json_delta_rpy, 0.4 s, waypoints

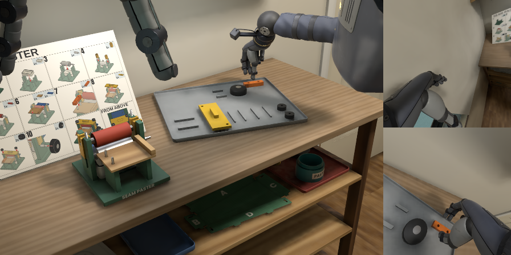R 273 -664 52, 0 0 -100, 36 -93 0, 34, tips 15 23 124, 24 71 125, 7 71 125, -10 40 66, -21 39 60. L 397 463 515, 0 0 -100, -100 0 0, 96, tips 15 12 123, 21 -106 124, 4 -106 125, -13 -107 122, -28 -104 102. Base. Camera 282 738 619, 12 -87 -48, -99 -12 -4

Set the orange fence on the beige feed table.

{"right": {"position": {"x": -0.2, "y": 0.0, "z": -30.9}, "rotation": {"roll": -0.3, "pitch": -0.1, "yaw": -0.2}, "thumb": {"thumb_x": 0.1, "thumb_y": -0.2, "thumb_z": 0.0}, "index": {"index_x": 0.0, "index_y": 0.1, "index_z": 0.0}, "middle": {"middle_x": 0.0, "middle_y": 0.1, "middle_z": 0.0}, "ring": {"ring_x": -0.1, "ring_y": 0.5, "ring_z": -0.5}, "little": {"little_x": 0.3, "little_y": -0.3, "little_z": -0.3}}, "left": {"position": {"x": -0.1, "y": 0.6, "z": -0.1}}, "base": {"forward": -0.2, "left": 0.0, "turn_left": 0.0}}
